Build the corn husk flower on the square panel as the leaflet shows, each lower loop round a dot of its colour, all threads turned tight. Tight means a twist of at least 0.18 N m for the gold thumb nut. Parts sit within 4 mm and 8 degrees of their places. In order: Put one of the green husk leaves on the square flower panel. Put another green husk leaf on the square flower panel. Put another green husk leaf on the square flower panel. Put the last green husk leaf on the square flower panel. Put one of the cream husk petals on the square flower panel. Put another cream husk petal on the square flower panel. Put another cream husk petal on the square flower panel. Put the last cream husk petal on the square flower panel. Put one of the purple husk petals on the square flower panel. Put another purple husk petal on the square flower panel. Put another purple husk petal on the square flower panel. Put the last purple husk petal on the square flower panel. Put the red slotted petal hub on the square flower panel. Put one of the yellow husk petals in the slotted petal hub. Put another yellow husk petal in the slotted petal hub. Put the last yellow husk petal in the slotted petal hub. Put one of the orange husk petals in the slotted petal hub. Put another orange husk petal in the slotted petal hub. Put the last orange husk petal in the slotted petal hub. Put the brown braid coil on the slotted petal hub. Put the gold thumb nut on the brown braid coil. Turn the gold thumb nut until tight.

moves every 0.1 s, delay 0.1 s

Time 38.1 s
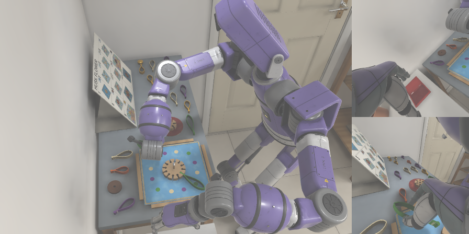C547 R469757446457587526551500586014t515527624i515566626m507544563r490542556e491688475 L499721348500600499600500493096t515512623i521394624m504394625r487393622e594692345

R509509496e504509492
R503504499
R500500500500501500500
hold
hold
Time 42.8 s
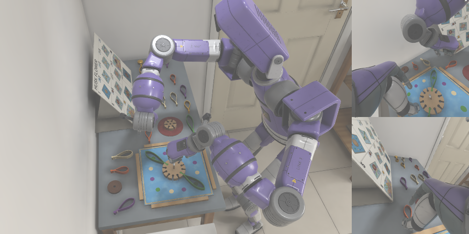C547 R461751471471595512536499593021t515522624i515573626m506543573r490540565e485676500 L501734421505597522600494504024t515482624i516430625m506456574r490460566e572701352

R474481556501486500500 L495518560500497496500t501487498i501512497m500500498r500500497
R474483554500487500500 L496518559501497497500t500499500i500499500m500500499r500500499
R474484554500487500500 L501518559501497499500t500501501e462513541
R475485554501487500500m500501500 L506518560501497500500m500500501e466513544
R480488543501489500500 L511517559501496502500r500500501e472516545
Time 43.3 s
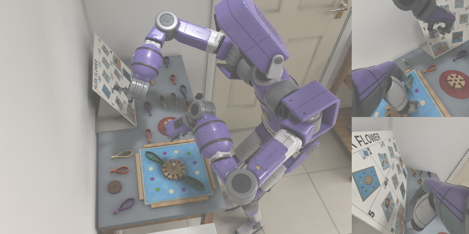C547 R447741501469595504510499599020t515522624i515572626m506543574r490540566e489668531 L500744453509597523599489510021t515479624i515429625m506456574r490460565e547709372

R486492529501492501500e511506530 L516517557502495504500e477519547
R492495515e506508518 L521516555502495506500e481519549
L526517555502495506500e485520553
R500500500500500500500 L524519549502495506500e492521550
L519523542502496505500e504531545
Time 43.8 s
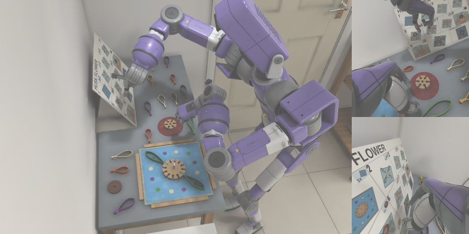C547 R442738512468595502501498600021t515522624i515572626m506544574r490540566e494670545 L510753484498596527598496518022t515479625i515428625m506456574r490460566e535718398

R500500500 L512525529501497503500e513535532
L505523515e515528516
L502515505e510516505
L500506501
hold
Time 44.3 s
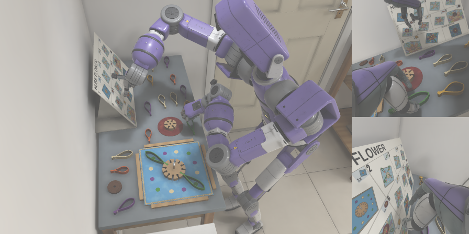C547 R442738512468595502500498600021t515522624i515572626m506544574r490540566e494670545 L514763495494596528598500522022t515479625i515428625m506456574r490460566e540732413

L500500500
L500501500
L500508500e507509499
L500517500t500496499i500502500e514518499
L500520500t500493499i500504500e517521500
L500518499t500494500i500505500e516519500
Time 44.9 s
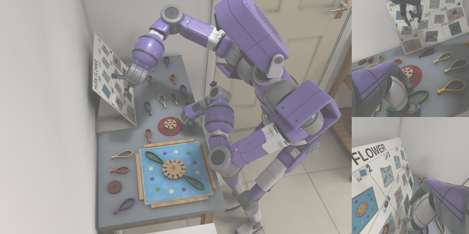C547 R442738512468595502500498600021t515522624i515572626m506544574r490540566e494669545 L514767495494596528598500522022t515479625i515428625m506456574r490460566e543736413

L500511500i500505500e511512500
Lt500497500i500505500
Lt500498499i500502499
Lt500494498i500506498m500500498r500500498
Li500505499m500500497r500500497
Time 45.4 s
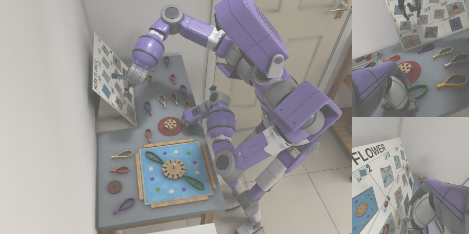C547 R442738512468595502500498600021t515522624i515572626m506544574r490540566e494670545 L514772495494596528598500522014t515474624i515432625m506456574r490460566e547741413

Lt500496499i500503499m500500497
L500499500m500500497r500500497
L500489499500501501500m500500497e501502500
L499479497500504502500r500499498e502503500
L497484494498512504500e501498487
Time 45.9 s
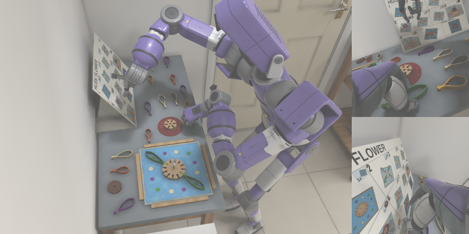C547 R442738512468595502500498600021t515522624i515572626m506544574r490540566e494670545 L514769495493596528598501521014t515473624i515432625m507456569r490460562e548742413

L496494491496521507500e505498475
L495501488496526509500e507496465
L494503485498527510500e506489456
L495497473503526506500i501505500r500500499e509479441
L497489458509526500500t500495499m500500499e517468427
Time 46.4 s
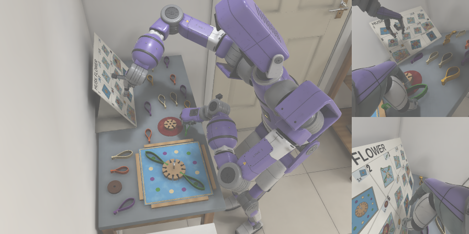C547 R442738512468595502500498600021t515522624i515572626m506544574r490540566e494669545 L512766488491596527597515479014t515473624i515432625m507456568r490459561e550739399

L499483448512522494500t500494499i501506499m500500498r500499498e522456424
L500480444512516489500t501493499i501507498m500500497r500499498
L497483444509512485500t501492499i501508498r500499498
L495489449506509484500m500499497r500499498
L494497457504508487500r500499498e513476481
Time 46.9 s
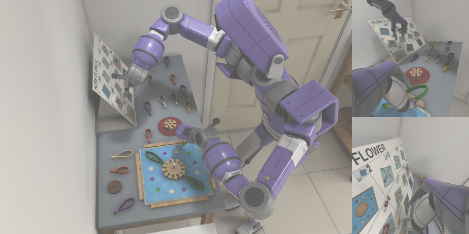C547 R442738512468595502500498600021t515522624i515572626m506544574r490540566e494670545 L512758461517589542587507450013t515473624i516433625m507456565r490458558e560716364

L495507470503508492500m500499498e511499492
L498509484502506496500
L499505493
hold
Lt500495499i500505499
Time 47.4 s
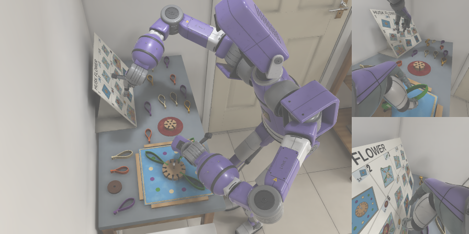C547 R442738512468595502500498600021t515522624i515572626m506544574r490540566e494670545 L510760450530585543582500442013t515473624i516433625m507455563r490457556e564711359

Lt500497499i500503499m500501502r500501501
L500501500498500500500m500501503r500501502
L500503500496500501500m500501504r500501503
L501504501
L501505501499500500500
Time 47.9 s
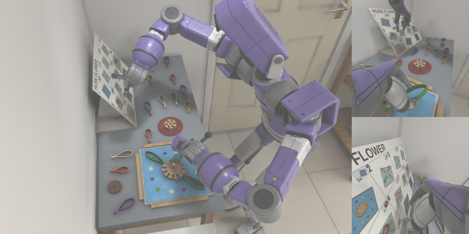C547 R442738512468595502500498600021t515522624i515572626m506544574r490540566e494670545 L510761449530587540582499443014t515473624i515432625m507456566r490458558e564711359

L500504500499500500500
L499503498
L500504499496500502500
L502507502493500505500
L502509504491500507500
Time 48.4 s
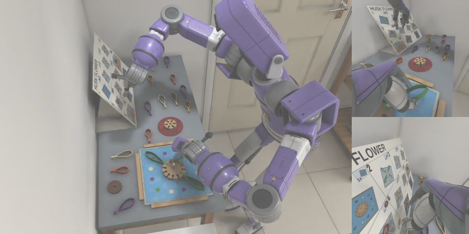C547 R442738512468595502500498600021t515522624i515572626m506544574r490540566e494670545 L511764449527589536582498443013t515473624i515432625m507456567r490458560e563711359

L502511504490500507500
L502511503491500506500
L502510502494500505500
L501508501496500503500
L500507501
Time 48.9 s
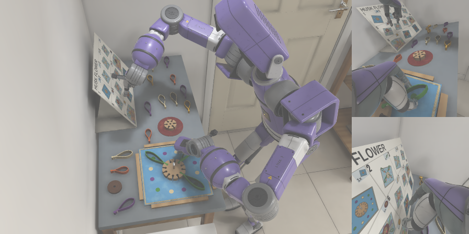C547 R442738512468595502500498600021t515522624i515572626m506544574r490540566e494670545 L511769450517596523582499443014t515473624i515432625m507456567r490458560e561713361

L500505500
hold
hold
R500500500500501500500i500498500 Lt500496499r500501501
R501499503500506499500t500504500i500494500 Lt500498500i500502500
R501498507499513498500i500494500 Lt500501500i500499500r500499500
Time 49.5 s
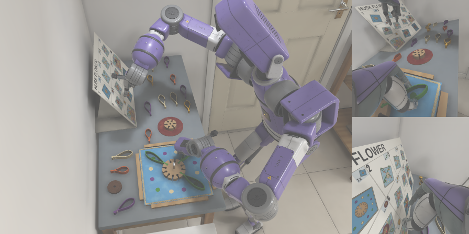C547 R442738512468595502501498600021t515522624i515572626m506544574r490540566e494670545 L511771450517596522582499443013t515473624i515433625m507456567r490458560e561714362

R502497512498521497500t500504500 L500498500r500499499
R503496516498527496500t500501500i500497499 L500494500t500502500i500498500
R504496518497531496500t501505499i501493498m500500499r500500499 L500487500t500502500i500498500
R504496518497532497500t500501500i500499500m500500501r500500501 L500482500e497487497
R504496518497531497500t500501500i500498500m500499500r500500501 L500476500t500503500m500500503r500501503e497483496
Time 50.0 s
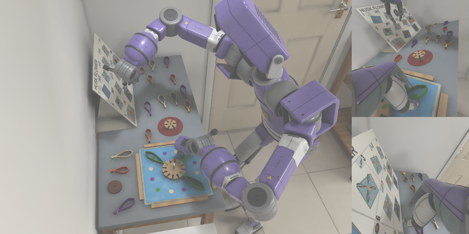C547 R443736519476597510541501591012t515527624i515564625m506544574r490540566e492671543 L511768450517596522582499443017t515475624i515430625m507456567r490458559e561712361

R504497519496531497500t500504499i500496499m500500498r500500498 L500469500i500499500m500500505r500501504e497481496
R503498519496531498500t500500501i500502500m500501500r499500500 L500455500m500500505r500501505e496475496
R503499519496532498500m500500501r500500501 L500445500m500500504r500501504e495469496
R503500519496531498500i499504501r500500501 L500452500e495472498
R502501519496531499500 L500467501e497481498
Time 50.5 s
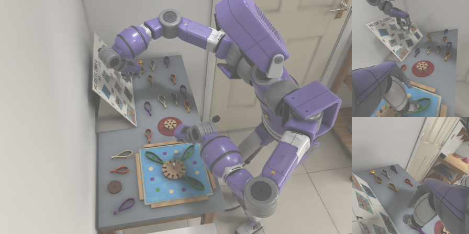C547 R446735529488598513585503552010t515529624i516564625m506544574r490540566e492674543 L511747450516596522582499443020t515478624i515429625m507457573r490459565e559700359

R502502519496531499500 L500483501e498490500
R502502519496531499500 L500494500
R502504520496531500500
R502505520496531500500
R501505520496532500500
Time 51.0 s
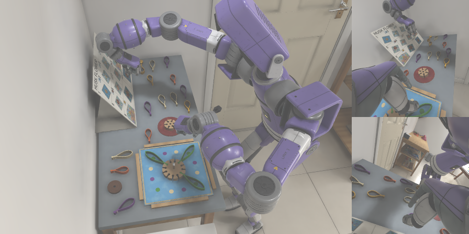C547 R448736540497599510600503495011t515528625i515565625m506543575r490540566e493678546 L511738450517596521582498443020t515478624i515429625m507457574r490460566e558694359

R501506520496532501500
R501508519496531501500
R501508519496531501500
R501509519497531501500
R501510520497531502500
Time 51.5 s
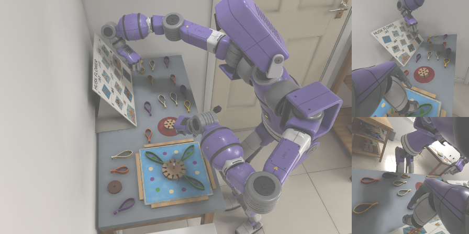C547 R448740550500600503579502439011t515528625i515565625m506543575r490540566e497683553 L511738450517596522582498443020t515478624i515429625m507457574r490460566e558695359

R501510520497532502500
R501509519497531502500
R500509519497531503500
R500510520497531503500
R499510521497532502500
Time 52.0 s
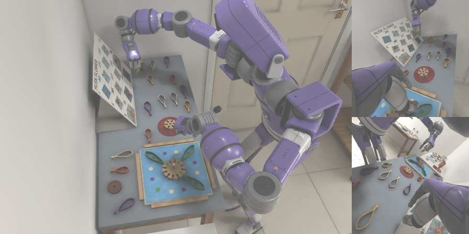C547 R449745560497600499532500405011t515528625i515565625m506543575r490540566e507687566 L511738450517596522582498443020t515478624i515429625m507457574r490460566e558695359

R498509521497532501500
R498509522497532501500
R498509522498532501500
R497508522498531501500
R496508523497531500500e524506512
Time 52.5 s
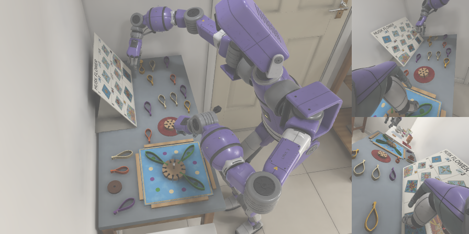C547 R448750572494600497472495404011t515528625i515565625m506543575r490540566e522689577 L511738450517596522582498443020t515478624i515429625m507457574r490460566e558695359

R495508524496531500500e522508511 Le500502500
R495508525496532501500
R495508524496531501500
R495509525495531500500
R492507524495530501500
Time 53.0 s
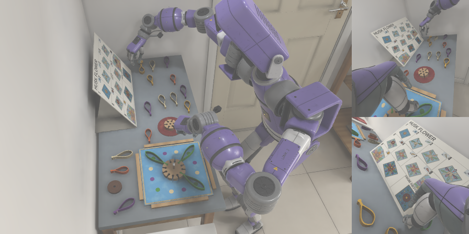C547 R445754585491599494423489437011t515528625i515565625m506543575r490540566e533692582 L511738450517596522582499443020t515478624i515429625m507457574r490460566e558695359

R490508523497528502500
R486508521498526502500
R482508519498525502500
R475509514499522502500
R471510509500519502500
